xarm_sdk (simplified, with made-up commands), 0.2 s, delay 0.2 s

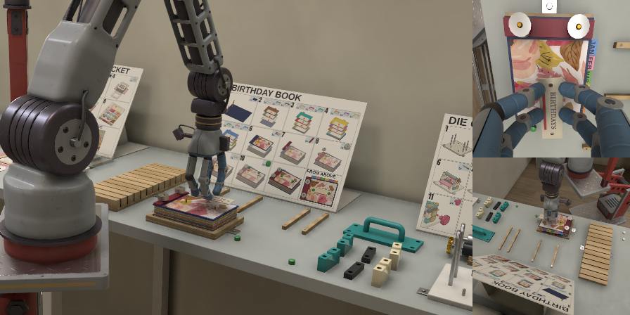R 605 292 82, 1 0 -100, 61 79 1, 16, tips 18 -14 146, 18 17 146, -18 17 146, -18 -17 147. Base. Camera 376 -1099 557, 20 94 -27, 98 -19 6
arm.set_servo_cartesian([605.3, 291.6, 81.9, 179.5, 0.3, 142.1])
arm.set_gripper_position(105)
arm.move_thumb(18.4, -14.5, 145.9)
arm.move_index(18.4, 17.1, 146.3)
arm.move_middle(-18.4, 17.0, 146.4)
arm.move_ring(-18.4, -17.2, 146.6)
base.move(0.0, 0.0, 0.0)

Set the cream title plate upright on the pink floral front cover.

arm.set_servo_cartesian([597.8, 291.6, 74.6, 179.9, -0.2, 139.9])
arm.set_gripper_position(6)
arm.move_thumb(18.4, 16.4, 127.0)
arm.move_index(18.4, -26.9, 117.3)
arm.move_middle(-18.4, -27.0, 116.4)
arm.move_ring(-18.4, 27.6, 116.6)
